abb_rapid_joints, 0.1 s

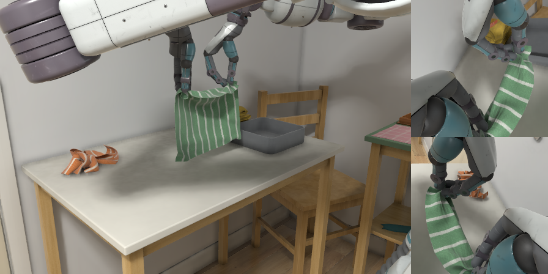R joints 84 57 -72 124 68 -79 35, 564 -173 258, -24 -14 -96, 84 47 -28, 0, tips 22 52 152, 29 70 154, 5 68 153. L joints 84 35 -71 116 64 -85 32, 583 -3 258, -20 18 -96, -70 66 27, 0, tips 21 -52 151, 29 -69 154, 6 -67 152. Torso joints 527. Camera -117 753 439, 61 -73 -30, -77 -64 0
T_ROB_R: MoveAbsJ [84.0,57.4,-71.6,124.0,68.1,-79.1,35.0], vmax, fine, tool0;
T_ROB_R: g_MoveTo 0.0;
T_ROB_R: Set_thumb [22.3,51.5,151.6];
T_ROB_R: Set_index [29.3,69.7,154.0];
T_ROB_R: Set_middle [5.4,68.3,153.1];
T_ROB_L: MoveAbsJ [83.6,35.2,-70.9,115.9,64.4,-84.7,32.2], vmax, fine, tool0;
T_ROB_L: g_MoveTo 0.0;
T_ROB_L: Set_thumb [21.2,-51.7,151.5];
T_ROB_L: Set_index [29.3,-69.3,154.2];
T_ROB_L: Set_middle [5.7,-67.2,152.2];
Set_torso [526.8];

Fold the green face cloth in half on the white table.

T_ROB_R: MoveAbsJ [83.3,57.3,-71.9,123.6,67.3,-78.5,34.9], vmax, fine, tool0;
T_ROB_R: Set_thumb [23.4,62.4,147.5];
T_ROB_R: Set_index [29.1,60.7,150.8];
T_ROB_R: Set_middle [5.8,66.8,152.3];
T_ROB_L: MoveAbsJ [83.0,35.1,-71.3,115.4,63.7,-84.0,31.9], vmax, fine, tool0;
T_ROB_L: Set_thumb [22.7,-62.7,147.5];
T_ROB_L: Set_index [29.0,-59.7,150.8];
T_ROB_L: Set_middle [5.8,-66.4,151.8];
